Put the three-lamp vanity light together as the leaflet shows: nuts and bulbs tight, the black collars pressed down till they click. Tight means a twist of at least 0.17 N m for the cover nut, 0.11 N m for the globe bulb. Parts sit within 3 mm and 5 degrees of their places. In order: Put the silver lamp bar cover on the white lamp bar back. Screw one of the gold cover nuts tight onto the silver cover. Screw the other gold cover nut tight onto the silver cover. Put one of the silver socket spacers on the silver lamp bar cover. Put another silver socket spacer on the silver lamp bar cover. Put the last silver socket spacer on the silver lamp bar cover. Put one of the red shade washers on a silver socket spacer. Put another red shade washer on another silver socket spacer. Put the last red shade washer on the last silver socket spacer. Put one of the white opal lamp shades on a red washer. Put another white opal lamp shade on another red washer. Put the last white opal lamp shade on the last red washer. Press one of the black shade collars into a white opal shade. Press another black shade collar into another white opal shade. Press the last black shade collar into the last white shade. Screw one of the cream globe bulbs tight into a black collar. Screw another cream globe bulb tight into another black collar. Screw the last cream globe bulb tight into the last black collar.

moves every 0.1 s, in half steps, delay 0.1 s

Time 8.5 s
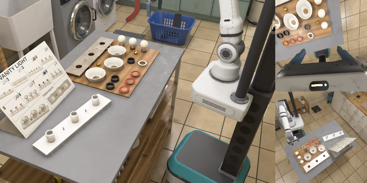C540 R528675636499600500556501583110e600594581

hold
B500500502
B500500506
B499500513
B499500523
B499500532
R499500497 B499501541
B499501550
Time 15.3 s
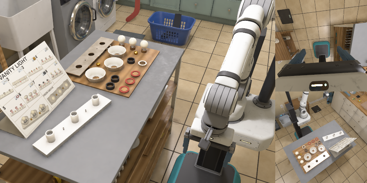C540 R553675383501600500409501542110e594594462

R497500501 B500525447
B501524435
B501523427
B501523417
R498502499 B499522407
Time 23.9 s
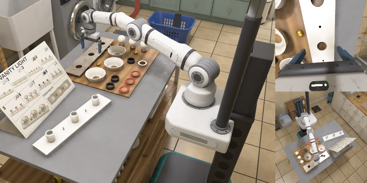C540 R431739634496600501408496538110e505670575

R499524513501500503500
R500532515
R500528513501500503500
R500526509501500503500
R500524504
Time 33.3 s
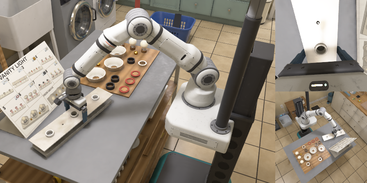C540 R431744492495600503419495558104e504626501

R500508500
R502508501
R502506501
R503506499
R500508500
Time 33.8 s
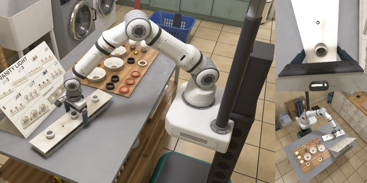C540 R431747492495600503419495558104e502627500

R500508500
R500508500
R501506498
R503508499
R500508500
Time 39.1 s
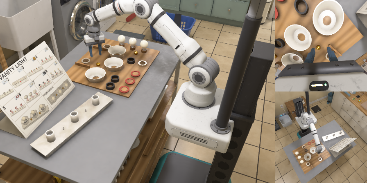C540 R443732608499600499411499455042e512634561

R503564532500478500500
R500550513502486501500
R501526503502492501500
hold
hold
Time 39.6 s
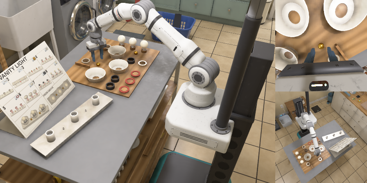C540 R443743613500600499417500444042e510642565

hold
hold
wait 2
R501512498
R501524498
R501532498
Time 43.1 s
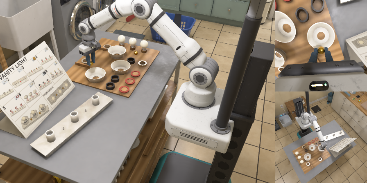C540 R437730578500600500435500424023e510625543

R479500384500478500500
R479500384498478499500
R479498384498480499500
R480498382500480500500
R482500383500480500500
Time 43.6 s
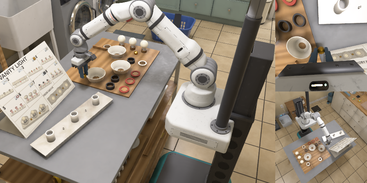C540 R431730545500600500452500412023e508622528

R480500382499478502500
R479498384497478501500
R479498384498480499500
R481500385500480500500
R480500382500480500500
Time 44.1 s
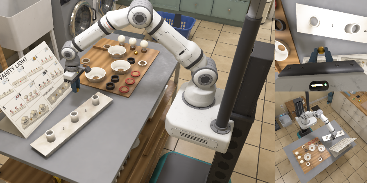C540 R426730515500600500469500405023e505623514

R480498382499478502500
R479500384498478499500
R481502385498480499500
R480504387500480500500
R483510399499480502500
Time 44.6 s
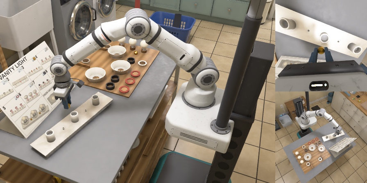C540 R421730489501600500485500401023e501629499

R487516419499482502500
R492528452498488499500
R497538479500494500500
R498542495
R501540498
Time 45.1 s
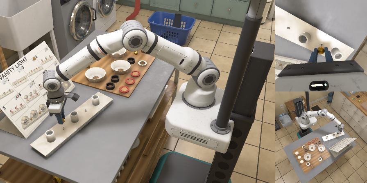C540 R419737474500600500497500400023e498636493

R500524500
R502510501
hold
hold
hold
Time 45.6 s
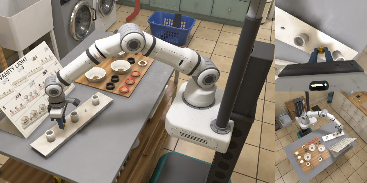C540 R419742474500600500497500400023e497637493

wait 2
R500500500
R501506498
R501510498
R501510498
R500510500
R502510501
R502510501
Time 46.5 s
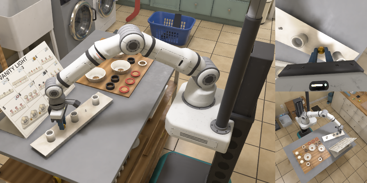C540 R419744474500600500497500400023e496638492

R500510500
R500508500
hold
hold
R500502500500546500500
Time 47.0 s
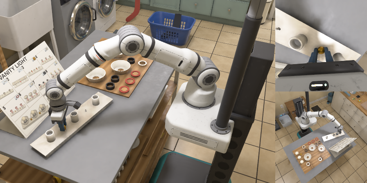C540 R419746474500600500497500400023e496639492

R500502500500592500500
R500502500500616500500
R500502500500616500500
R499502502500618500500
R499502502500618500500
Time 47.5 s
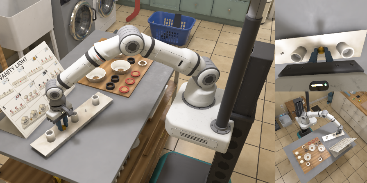C540 R419746474500600499425500434023e496639492

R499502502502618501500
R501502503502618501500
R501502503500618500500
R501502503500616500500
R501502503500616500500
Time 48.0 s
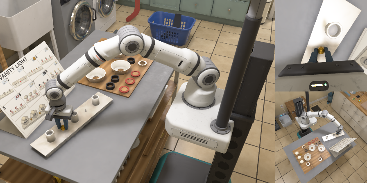C540 R419746473500600499408500540023e496639492

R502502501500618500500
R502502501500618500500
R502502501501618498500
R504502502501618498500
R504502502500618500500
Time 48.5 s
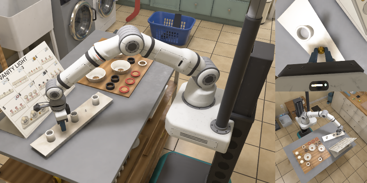C540 R418746474500600499488501599023e495639493

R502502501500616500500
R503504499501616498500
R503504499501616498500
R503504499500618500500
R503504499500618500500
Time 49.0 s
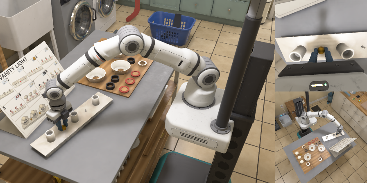C540 R419746474500600499572501570023e496639493

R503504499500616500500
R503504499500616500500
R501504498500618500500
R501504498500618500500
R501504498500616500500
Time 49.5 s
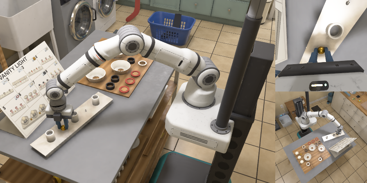C540 R419746474500600500593500464023e496639492

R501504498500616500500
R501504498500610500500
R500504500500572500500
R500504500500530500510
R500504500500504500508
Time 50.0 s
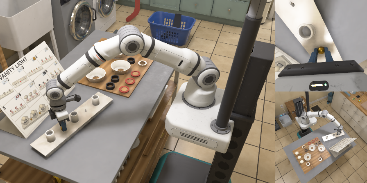C540 R419746474500600500545500411023e496639492

hold
hold
R500498500500492500500
R500498500500454500500
R500500500500412500500
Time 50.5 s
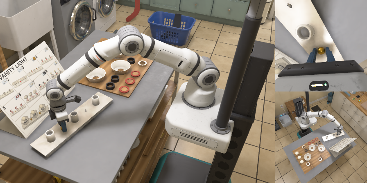C540 R419746474500600500556500417031e495639492

R500500500500388500500
R501498498500384500500
R501498498500382500500
R500500500500382500500
R500500500501382498500
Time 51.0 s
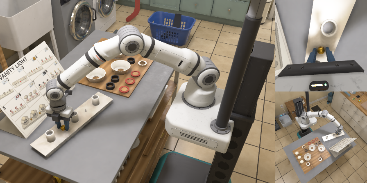C540 R419746474500600500600500493031e496639492

R500500500501384498500
R500500500498384499500
R502500501498382499500
R501500503500382500500
R500500500500382500500
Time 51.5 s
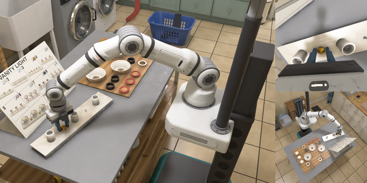C540 R419747474500600500548500588031e495639492

R501498498500384500500
R500498500500384500500
R500500500500382500500
R500500500500382500500
R500500500500382500500
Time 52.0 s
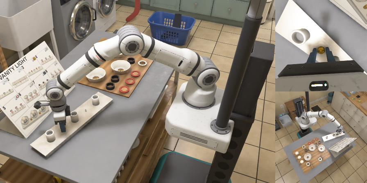C540 R419747474500600499449500586031e495639492

R500498500500384500500
R500500500500384500500
R500500500500382500500
R500500500500382500500
R500498500500382500500
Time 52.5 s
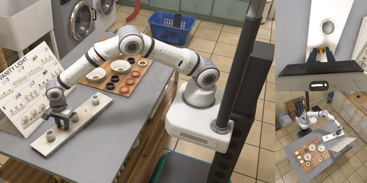C540 R419747474500600499400500500031e495639492

R500500500500384500500
R500500500500384500500
R502500501500382500500
R502500501500382500500
R500500500500382500500
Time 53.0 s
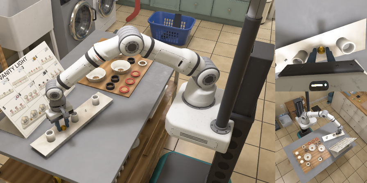C540 R419747474500600500440500420031e495639492

R500500500500390500500
R501498498500428500500
hold
R500498500
hold
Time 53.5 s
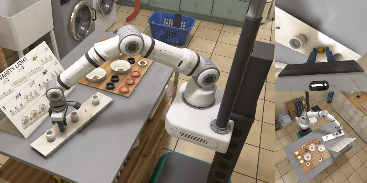C540 R419746474500600500498500400031e495639492

hold
R500498500
R500496500500500500481
hold
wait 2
R500500500500508500500
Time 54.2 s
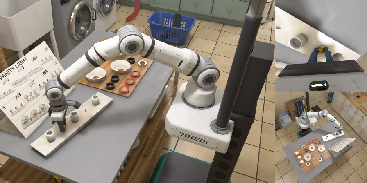C540 R419746474500600500498500400024e496639492

R500500500500546500500
R500500500500588500500
R500500500500612500500
R499500502500616500500
R499500502500618500500
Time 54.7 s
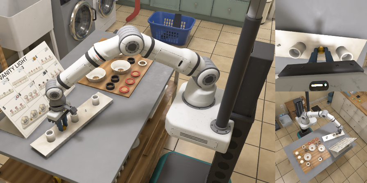C540 R419746474500600499433500426024e495639492

R499500502500618500500
R499500502502618501500
R499500502502616501500
R499500502502616501500
R499500502500618500500
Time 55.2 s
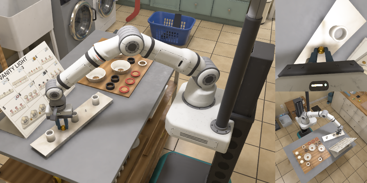C540 R419746474500600500402500519024e495639492

R499500502500618500500
R499500502500618500500
R500500500502618501500
R500500500502612501500
R500500500500586500500
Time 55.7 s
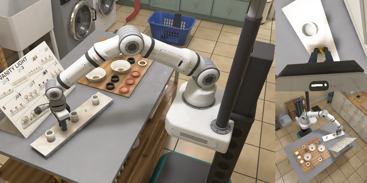C540 R419746474500600500457500590024e495639492

R500500500500558500500
R500500500500542500500
R500500500500540500500
R500500500500540500500
R500500500500544500500
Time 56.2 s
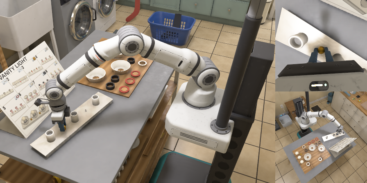C540 R419746474500600499505501600024e495639492

R500500500502568501500
R500500500502596501500
R500500500500614500500
R500500500500618500500
R500500500500618500500
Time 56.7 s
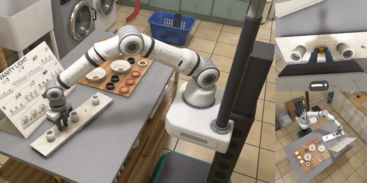C540 R419746474500600499572500570024e495639492

R500500500500616500500
R500500500502616501500
R500500500502618501500
R500500500500618500500
R500500500500612500500
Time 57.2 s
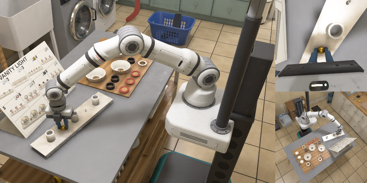C540 R419746474500600500597500474024e495639492

R500500500500586500500
R500500500500558500500
R500500500500544500500
R500500500500540500500
R500500500500538500500
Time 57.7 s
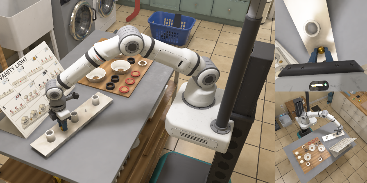C540 R419746474500600499560499420024e495639492

R500500500500536500500
R500500500500524500500
R500500500500510500510
R500500500500500500507
hold
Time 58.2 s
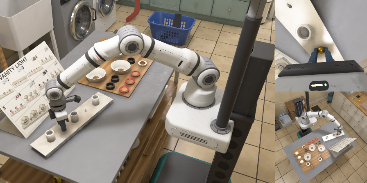C540 R419746474500600499545499411024e495639492

hold
R500500500500492500500
R500500500500454500500
R500500500500412500500
R502500501500388500500
